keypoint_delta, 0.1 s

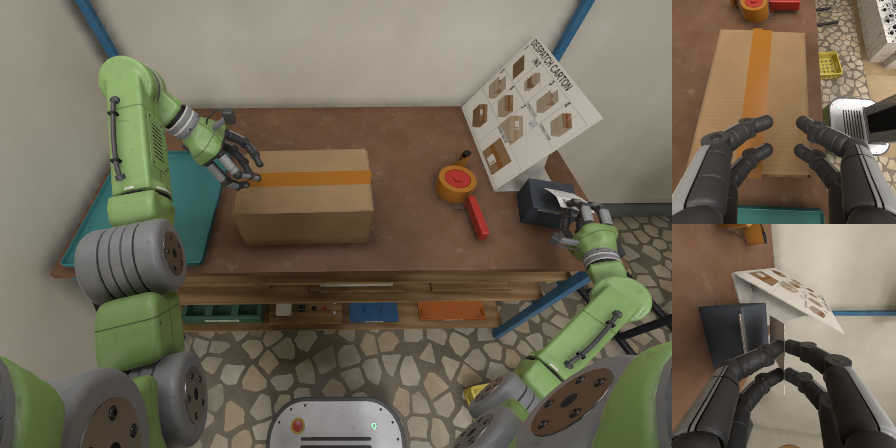R 573 585 451, 23 17 96, 4 -99 16, 0, tips 18 -5 146, 18 7 146, -18 6 146, -18 -7 146. L -188 496 483, 57 82 2, 3 0 -100, 25, tips 18 21 147, 18 -20 146, -18 -20 147, -18 20 147. Base. Head 0 55. Camera 726, 0 82 57, 100 0 0

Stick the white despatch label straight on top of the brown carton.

R497497503495501501495501502t500506497i500491496m500490495r500511495 L500500500500500496500500505t500500500i500500500m500500500r500500500 B500500500
